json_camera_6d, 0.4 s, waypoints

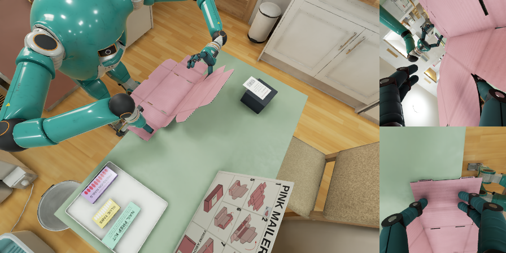R -201 -3 752, -2 25 97, -83 -54 12, 59, tips 0 -38 146, 12 38 147, -12 37 147. L 40 -229 794, -45 83 -32, 59 55 59, 96, tips 0 57 145, 12 -56 147, -12 -56 147. Base. Camera 717, 10 -43 -90
{"right": {"position": [-0.201, -0.003, 0.752], "rotation": [-0.555, 0.804, -0.215, -0.832, -0.541, 0.123], "gripper": 0.059, "thumb": [0.000, -0.038, 0.146], "index": [0.012, 0.038, 0.147], "middle": [-0.012, 0.037, 0.147]}, "left": {"position": [0.040, -0.229, 0.794], "rotation": [-0.671, -0.076, 0.737, 0.590, 0.546, 0.594], "gripper": 0.096, "thumb": [0.000, 0.057, 0.145], "index": [0.012, -0.056, 0.147], "middle": [-0.012, -0.056, 0.147]}, "base": [0.000, 0.000, 0.000]}

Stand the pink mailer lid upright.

{"right": {"position": [-0.203, 0.004, 0.766], "rotation": [-0.559, 0.801, -0.214, -0.829, -0.548, 0.113], "gripper": 0.064, "thumb": [0.000, -0.043, 0.146], "index": [0.012, 0.037, 0.149], "middle": [-0.012, 0.038, 0.147]}, "left": {"position": [0.018, -0.246, 0.801], "rotation": [-0.506, 0.114, 0.855, 0.716, 0.608, 0.343], "gripper": 0.095, "thumb": [0.000, 0.056, 0.145], "index": [0.012, -0.056, 0.146], "middle": [-0.012, -0.056, 0.146]}, "base": [0.000, 0.000, 0.000]}
